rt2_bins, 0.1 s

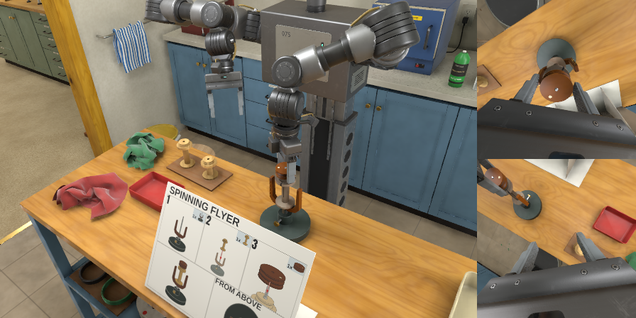R 477 -54 1160, 31 29 -91, 69 -72 0, 76. L 531 200 1076, 0 0 -100, 60 80 0, 66. Camera 1250 666 1736, -61 -54 -58, -63 77 -6

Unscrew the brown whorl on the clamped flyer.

0 128 128 128 128 128 128 79 128 128 128 128 128 83 103
